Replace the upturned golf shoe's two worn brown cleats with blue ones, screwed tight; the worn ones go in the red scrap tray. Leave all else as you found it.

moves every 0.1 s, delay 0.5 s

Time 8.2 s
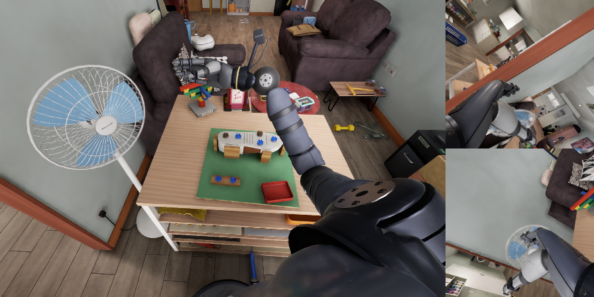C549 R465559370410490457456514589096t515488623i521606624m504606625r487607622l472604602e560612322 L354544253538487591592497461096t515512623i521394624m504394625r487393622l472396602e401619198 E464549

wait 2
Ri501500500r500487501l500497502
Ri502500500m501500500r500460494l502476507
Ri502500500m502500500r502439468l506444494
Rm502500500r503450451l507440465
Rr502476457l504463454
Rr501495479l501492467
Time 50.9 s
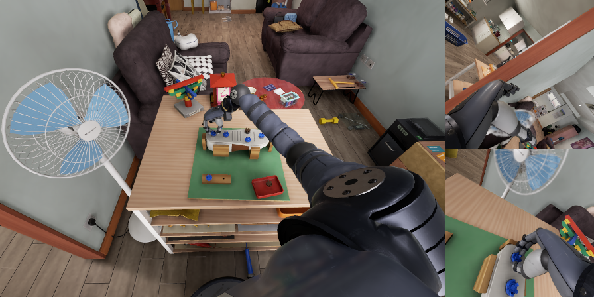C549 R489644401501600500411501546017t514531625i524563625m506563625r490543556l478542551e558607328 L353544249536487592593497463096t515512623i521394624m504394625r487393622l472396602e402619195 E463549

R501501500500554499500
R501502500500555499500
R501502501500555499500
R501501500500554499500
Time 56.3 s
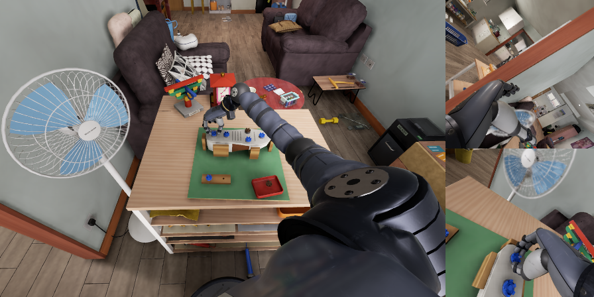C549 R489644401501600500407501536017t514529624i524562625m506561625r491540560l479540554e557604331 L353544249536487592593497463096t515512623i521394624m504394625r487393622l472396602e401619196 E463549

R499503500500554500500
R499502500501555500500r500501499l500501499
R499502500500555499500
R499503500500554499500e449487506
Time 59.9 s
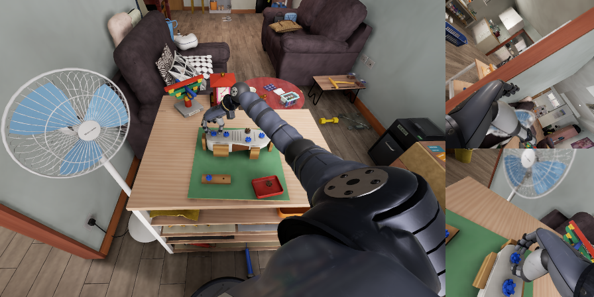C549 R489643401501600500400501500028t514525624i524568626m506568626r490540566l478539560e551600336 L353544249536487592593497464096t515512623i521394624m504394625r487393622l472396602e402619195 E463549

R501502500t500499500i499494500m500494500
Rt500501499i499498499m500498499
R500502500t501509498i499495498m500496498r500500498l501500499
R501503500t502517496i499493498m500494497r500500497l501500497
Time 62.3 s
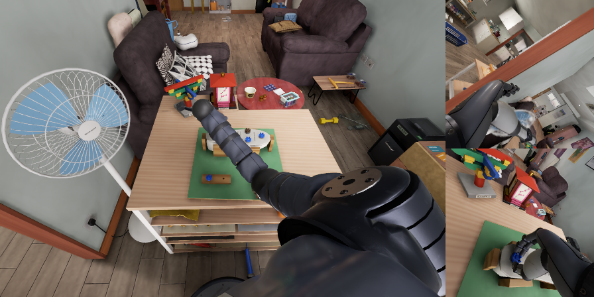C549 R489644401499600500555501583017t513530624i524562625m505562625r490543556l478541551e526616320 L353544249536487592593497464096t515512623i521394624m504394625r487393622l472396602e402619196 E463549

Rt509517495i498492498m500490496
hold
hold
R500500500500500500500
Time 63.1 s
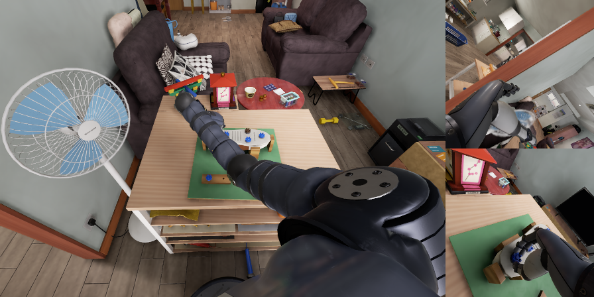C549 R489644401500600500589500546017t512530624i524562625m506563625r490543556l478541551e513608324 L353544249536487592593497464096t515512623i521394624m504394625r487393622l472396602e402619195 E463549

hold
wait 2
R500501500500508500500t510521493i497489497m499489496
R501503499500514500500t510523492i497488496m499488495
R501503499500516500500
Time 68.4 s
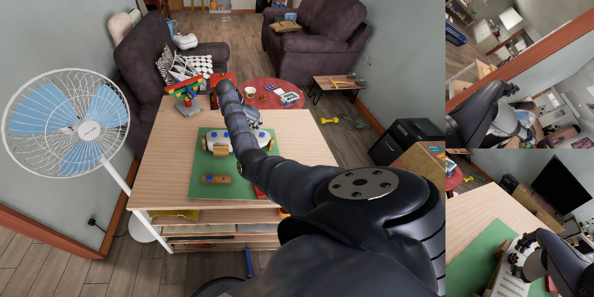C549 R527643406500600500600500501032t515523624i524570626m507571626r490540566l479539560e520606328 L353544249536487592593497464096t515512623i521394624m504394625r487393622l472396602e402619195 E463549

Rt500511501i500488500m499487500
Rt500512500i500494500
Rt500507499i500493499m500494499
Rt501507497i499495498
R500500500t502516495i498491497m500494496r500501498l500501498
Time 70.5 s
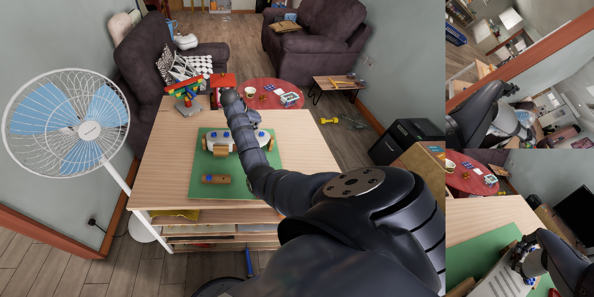C549 R527645407500600500588500548015t521530625i524562626m505558624r490541557l479541552e529617320 L353544249536487592593497463096t515512623i521394624m504394625r487393622l472396602e402619196 E463549

Rt488525490
R500499501
R500499501500499500500
hold
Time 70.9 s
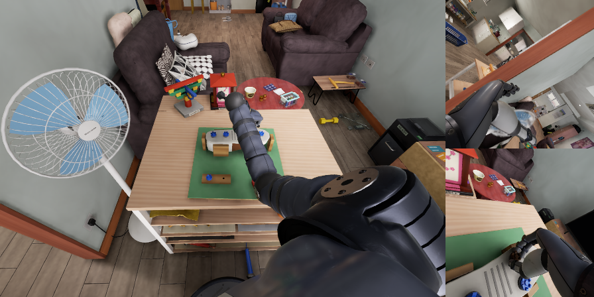C549 R527645407500600500572500569015t523530624i524562626m506558624r490542556l478542551e534620316 L353544249536487592593497463096t515512623i521394624m504394625r487393622l472396602e402619195 E463549

R501499501500496500500t492524491i497487495
R501499501500479501500t493522492i497487496m500494498
R501500501500460501500t493521492
R501499501500451501500i496488496m501496498e546504491
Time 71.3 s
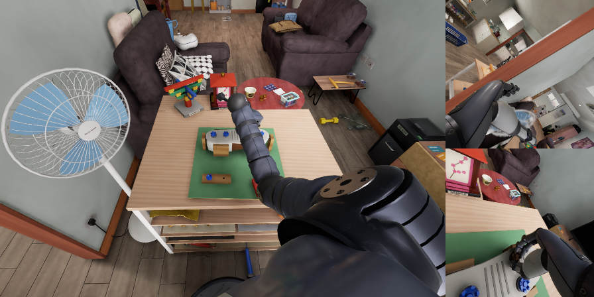C549 R527645407500600500570500572015t517531624i525562626m506559625r490543556l478542551e535621316 L353544249536487592593497463096t515512623i521394624m504394625r487393622l472396602e402619195 E463549

R501499502500449501500t492519493
R501499501500449501500t497518494m501493497
R500499501501449501500i497487496
R499499501500449501500
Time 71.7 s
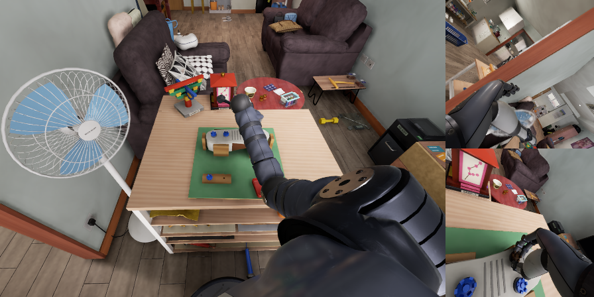C549 R527645407500600499545500589014t516531624i526563626m505557624r490543556l478542551e542622313 L353545249536487592593497463096t515512623i521394624m504394625r487393622l472396602e402619195 E463549

R499499501500449501500t494516494i497486496m501496498
R500499500500449501500t497517494i497486495e512476524
R499499500500449501500
R498499500499449501500
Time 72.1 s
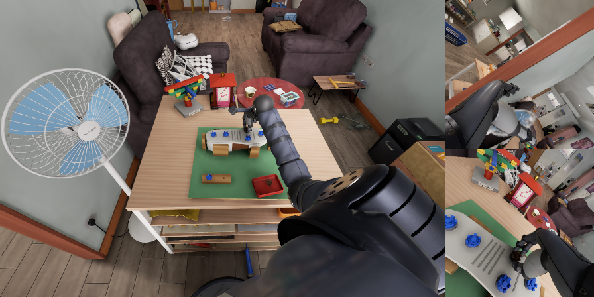C549 R527645408501600500472500596014t515532624i525564626m505559625r490543556l478542551e561619313 L353544249536487592593497463096t515512623i521394624m504394625r487393622l472396602e401619195 E463549

R499499500499451500500
R499499499500455500500t500514495i497488496m501496498
R499499499500460500500t500511497i497490497
R499498499500468500500t499507498i498493498m501498499
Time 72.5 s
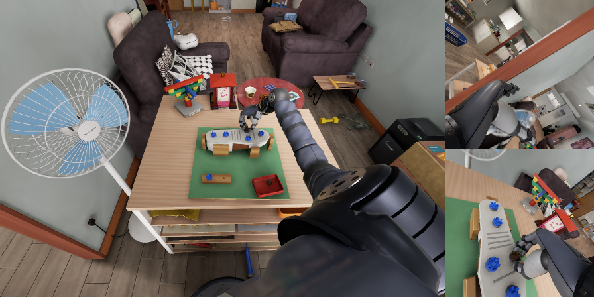C549 R527645408501600500414500551014t513532624i525563626m505559625r490543556l478542551e567609323 L353544249536487592593497463096t515512623i521394624m504394625r487393622l472396602e401619195 E463549

R500497499500483500500t497502500i500498500m500501501
R501497499500495500500t498500500i501501500m499502500
Rt499499500i500502500m499503500
Rt499497499i500503499m500504499
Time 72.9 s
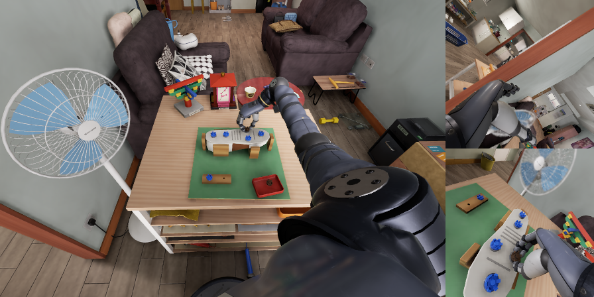C549 R526645408500600500401500486015t514531624i525563626m506559625r490543556l478542551e558594338 L353544249536487592593497464096t515512623i521394624m504394625r487393622l472396602e402619195 E463549

Rt500495499i499505499m500506500r500499501l500499501
Rt502496500i499504500m501506500r500499502l501498503
Ri499502500m501503500r500498506l500498505
Rt502499500m501501500r500499504l500499503
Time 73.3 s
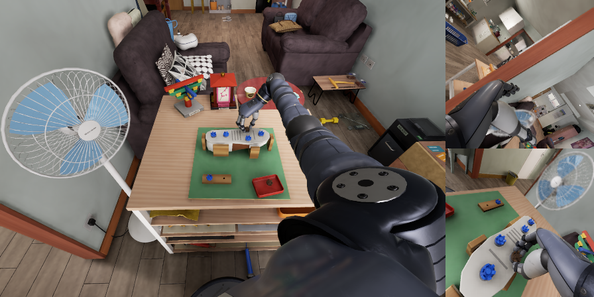C549 R526644408500600500404500471019t512530625i526565626m505562625r490543556l478542551e554588342 L353544249536487592593497464096t515512623i521394624m504394625r487393622l472396602e402619195 E463549

R500498499500506500500t502500500i499499500r500499507l500500502
R501495497500515500500r500499505l501500502
R502495497500529500500r500499503
R501497498500542500500r500500501l500500502
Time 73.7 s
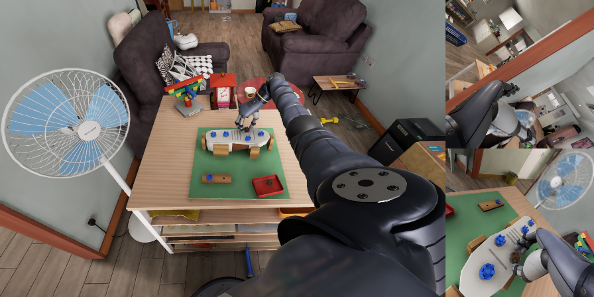C549 R526644408500600500404500471029t513525624i525569626m506568625r490542559l479540554e554588342 L353544249536487592593497464096t515512623i521394624m504394625r487393622l472396602e402619195 E463549

R500499499500548500500r500500501l500500502e524536463
R499500499500550501500
R499500500500550501500l500500502
R499499500500550500500e498525473
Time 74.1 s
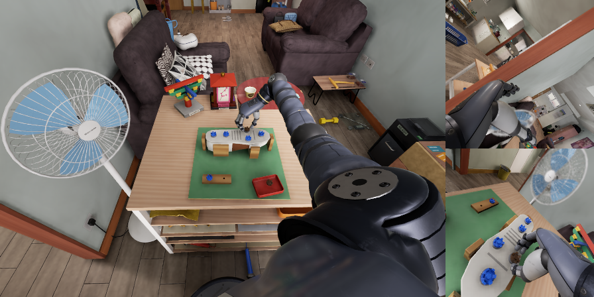C549 R527643407501600500400501495028t515525624i524569626m506568625r490540565l479539557e561597335 L353544249536487592593497463096t515512623i521394624m504394625r487393622l472396602e402619195 E463549

R499499500500550500500
R499500500500550500500
R499500500500550500500
R498500500500550500500
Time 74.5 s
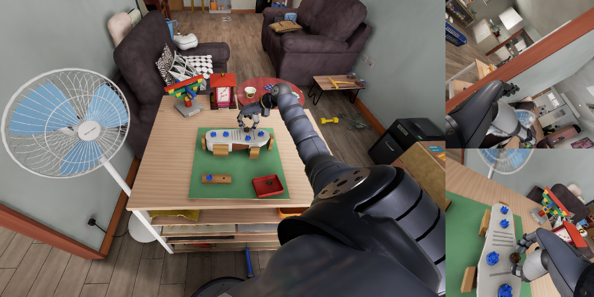C549 R527643407500600500422500563028t515525624i524568626m506568625r490540566l479539559e569610321 L353544249536487592593497463096t515512623i521394624m504394625r487393622l472396602e402619195 E463549

R498500500500550499500
R498500500499550499500
R498500500499550499500
R498500500499550499500
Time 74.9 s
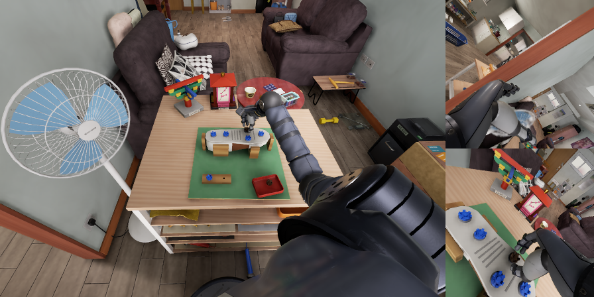C549 R527642407499600500487500599028t515525624i524568626m506568625r490540566l478539560e561619313 L353544249536487592593497464096t515512623i521394624m504394625r487393622l472396602e401619195 E463549

R498500500499550500500
R498500500499549500500
R498500500499539499500
R499501500499527499500t500502500i500497500m500498500
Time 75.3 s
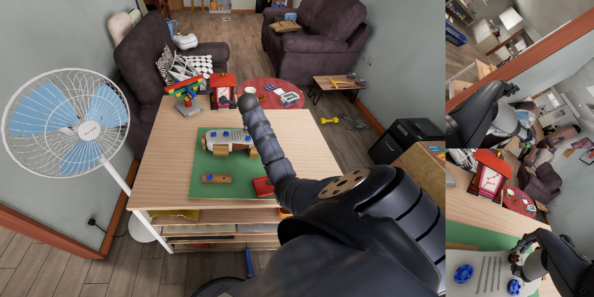C549 R527642407499600501558500581028t515525624i524568626m506568625r490540566l478539560e542621316 L353544249536487592593497464096t515512623i521394624m504394625r487393622l472396602e402619195 E463549

R499502499499514500500t500504500i500494500m500495500
R499502499499505500500t500504500
R500501500t500504500i500494500m500495500
R500501500t500499500i500499500m500495500
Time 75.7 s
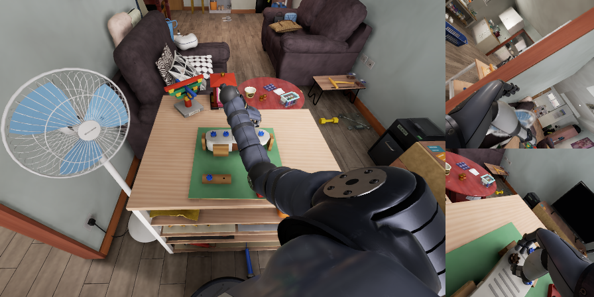C549 R527643407500600501597500526028t515525624i524568626m506568625r490540566l478539560e526612324 L353544249536487592593497464096t515512623i521394624m504394625r487393622l472396602e402619195 E463549

R500502500m500495500
Rt500504499i499496499m500499499
R500502500500493500500t501511498i499493498m500498498r500500498l501500498
R499503500500484500500t501516496i499491497m500495497r500500497
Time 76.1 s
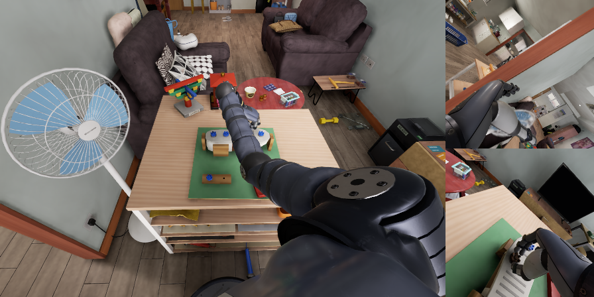C549 R526643407500600500599500513020t515528624i524564626m506563625r490540566l478539560e523609327 L353544249536487592593497464096t515512623i521394624m504394625r487393622l472396602e402619195 E463549

R500502500500470500500t501517495i499491497l501500497
R500502500500456501500m499494498r500500497
R500502500500449500500r500500497l501500497e542524477
R500502500500447500500t501515496r500500497
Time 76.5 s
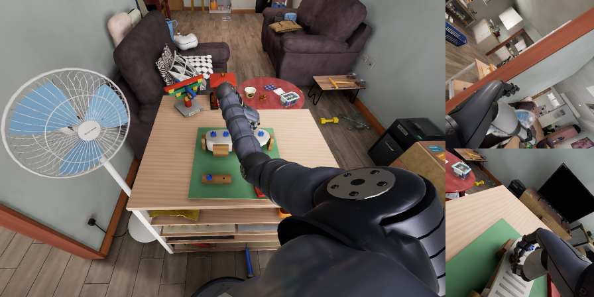C549 R527644407500600500599500517019t515528624i524562626m506562625r490540566l479539559e523610326 L353544249536487592593497464096t515512623i521394624m504394625r487393622l472396602e402619195 E463549

R500502500500447500500i498491497m500494498r500500497l500500498
R500502500500447500500r500500497l500500498
R500502499500447500500
R500501499500446500500r500501498l500501498
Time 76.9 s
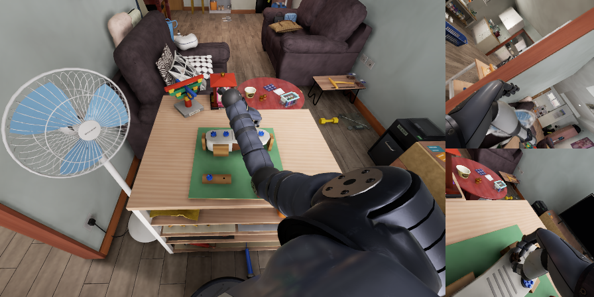C549 R527644408500600500573500568017t515530624i524562625m506561625r490540562l479539556e536619318 L353544249536487592593497463096t515512623i521394624m504394625r487393622l472396602e402619196 E463549

R500502499499446501500
R500502499499447501500
R500502499500447501500r499501499l500501499
R500502500500447501500
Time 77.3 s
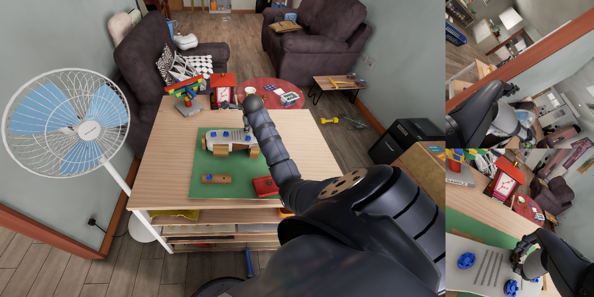C549 R527644408501600500504500600017t515530624i524562625m506561625r491540559l479539553e555621313 L353544249536487592593497463096t515512623i521394624m504394625r487393622l472396602e402619196 E463549

R500502500500447501500e494473531
R500502500500447500500r500501499l500501499
R500501500500450500500
R500502500499454500500
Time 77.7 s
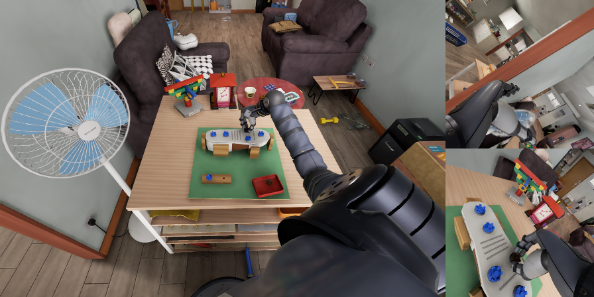C549 R526644407501600500431501573017t515530624i524562625m506561625r490541557l479541552e569612319 L353544249536487592593497463096t515512623i521394624m504394625r487393622l472396602e401619196 E463549

R500501500499463501500t501509498i499494499m500497499
R501500499500480501500t500502500i500499500m500499500
R501500499500494500500t500499500i500501500m500501500
Rt500498500i500503500m500503500
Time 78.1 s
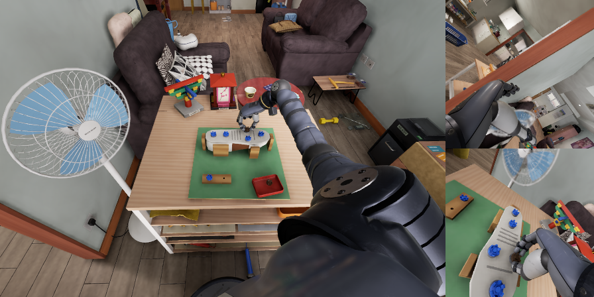C549 R526644408501600501400501505017t515529624i524562625m506561625r490542556l478542551e563599333 L353544249536487592593497464096t515512623i521394624m504394625r487393622l472396602e402619196 E463549

Rt500497500i500504500m500504500
R500500500t500497500
Rt500499500
R499498500500503500500i500502500m500502500r500498503l500500502
